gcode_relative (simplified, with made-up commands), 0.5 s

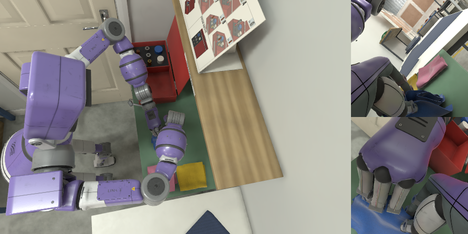R 493 54 80, 11 -39 -92, -7 92 -40, 0, tips 15 34 124, 21 48 125, 5 49 126, -13 47 122. L 426 49 80, 29 -40 -87, -6 90 -44, 0, tips 14 -37 124, 21 -53 125, 3 -50 127, -13 -48 122. Base. Camera 364 -247 1113, 15 34 -93, 98 -15 11

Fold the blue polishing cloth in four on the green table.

T1 G91 G1 X-0.8 Y36.5 Z-3.9 A1.1 B0.1 C-0.1 S0.2
T2 G91 G1 X-0.6 Y36.1 Z-4.6 A1.3 B0.5 C0.0 S0.0
